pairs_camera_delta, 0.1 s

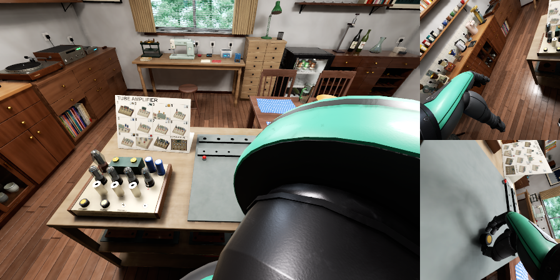R 269 203 736, 17 51 85, -85 -36 38, 31, tips 15 23 124, 23 70 126, 6 70 125, -10 40 66, -21 40 59. L -499 258 -52, -2 75 66, 77 43 -47, 96, tips 15 12 123, 21 -106 124, 4 -106 125, -13 -107 122, -28 -104 102. Base. Head -50 40. Camera 661, 2 -75 -66

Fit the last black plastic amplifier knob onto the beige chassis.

R: position x=+1 y=+1 z=+1 rotation rx=-0.1 ry=+0.1 rz=-0.1 grip=-8 thumb thumb_x=+0 thumb_y=+4 thumb_z=+0 index index_x=+0 index_y=-5 index_z=+0 middle middle_x=+0 middle_y=-4 middle_z=+0 ring ring_x=+0 ring_y=+0 ring_z=+0 little little_x=+0 little_y=+0 little_z=+0 | L: position x=+0 y=+0 z=+0 | base forward=+0 left=+0 turn_left=+0.0
